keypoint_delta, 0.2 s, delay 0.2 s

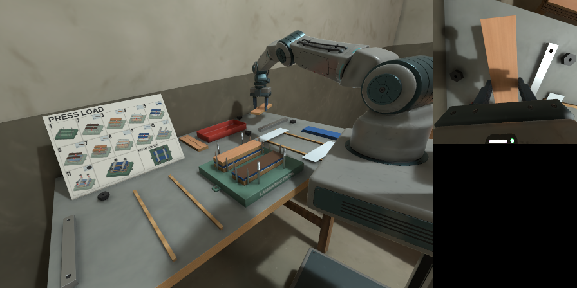R 229 322 1146, 0 100 0, 82 0 -57, 54. Base. Camera 404, -4 42 91, 99 10 0

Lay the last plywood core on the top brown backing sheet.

R484443436513501496490500502 B500500500
